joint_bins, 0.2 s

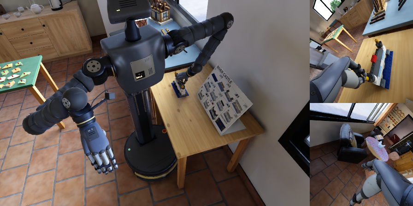R joints 63 68 -30 123 72 -98 43, 470 -318 501, 0 0 -100, 100 0 0, 96, tips 15 -12 123, 21 106 124, 4 106 125, -13 107 122, -28 104 102. L joints -23 99 -68 133 69 -32 -117, -23 354 137, 0 0 -100, 87 50 0, 0, tips 15 -40 124, 24 -49 125, 6 -48 123, -10 -40 61, -21 -40 55. Torso joints 787. Base. Camera 840 -278 1075, -63 28 -73, 48 87 -8

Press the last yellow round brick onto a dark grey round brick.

129 127 128 128 128 127 128 255 128 128 128 128 128 128 128 128 128 128 128 128 128 128 128 128 127 128 127 129 128 127 0 129 121 126 127 131 127 128 131 127 128 128 127 128 127 127 128 128 128 128
